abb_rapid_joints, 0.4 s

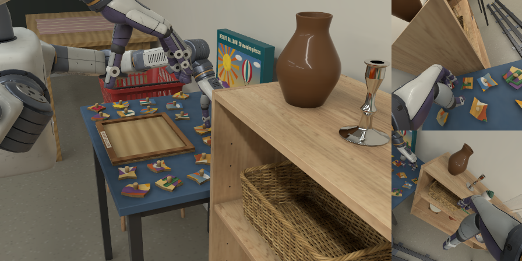R joints 51 132 -3 130 131 -75 27, 278 -332 419, 0 0 -100, 100 0 0, 96, tips 15 -12 123, 21 106 124, 4 106 125, -13 107 122, -28 104 102. L joints 70 30 -63 93 81 -71 -13, 567 34 133, 0 1 -100, -36 93 1, 20, tips 15 -23 125, 15 -71 126, 6 -44 74, -10 -40 66, -21 -39 60. Torso joints 599. Camera 108 -967 624, 34 84 -42, 93 -37 0
T_ROB_R: MoveAbsJ [51.5,132.4,-3.3,129.6,131.2,-75.1,27.1], vmax, fine, tool0;
T_ROB_R: g_MoveTo 96.0;
T_ROB_R: Set_thumb [15.0,-12.1,123.1];
T_ROB_R: Set_index [21.1,105.7,124.2];
T_ROB_R: Set_middle [3.9,106.3,125.3];
T_ROB_R: Set_ring [-12.5,106.7,121.6];
T_ROB_R: Set_little [-28.1,104.4,102.2];
T_ROB_L: MoveAbsJ [70.0,30.4,-63.5,93.2,80.9,-70.5,-12.7], vmax, fine, tool0;
T_ROB_L: g_MoveTo 19.8;
T_ROB_L: Set_thumb [15.1,-22.5,124.6];
T_ROB_L: Set_index [15.4,-70.8,125.7];
T_ROB_L: Set_middle [6.5,-43.9,74.3];
T_ROB_L: Set_ring [-9.7,-40.1,66.3];
T_ROB_L: Set_little [-21.3,-38.9,59.8];
Set_torso [599.5];

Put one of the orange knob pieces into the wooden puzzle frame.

T_ROB_R: MoveAbsJ [51.5,132.4,-3.4,129.7,131.2,-75.1,27.1], vmax, fine, tool0;
T_ROB_R: Set_thumb [14.9,-12.0,123.1];
T_ROB_R: Set_index [21.1,105.6,124.3];
T_ROB_R: Set_ring [-12.6,106.7,121.6];
T_ROB_L: MoveAbsJ [66.1,21.0,-67.9,79.5,80.3,-63.7,-25.0], vmax, fine, tool0;
T_ROB_L: g_MoveTo 4.0;
T_ROB_L: Set_thumb [15.3,-31.3,123.5];
T_ROB_L: Set_index [16.0,-61.6,124.5];
T_ROB_L: Set_ring [-9.7,-40.1,65.8];
T_ROB_L: Set_little [-21.4,-38.6,59.2];
